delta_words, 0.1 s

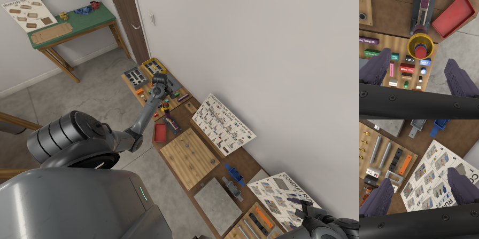R 514 664 -170, 0 100 0, 20 0 98, 94. L -104 723 468, 0 100 0, -80 0 -61, 94. Base. Camera 1054, 0 91 40, 100 0 0

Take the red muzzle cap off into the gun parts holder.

R right 0 L left 1 down 22 near 3 close 40 B500500500
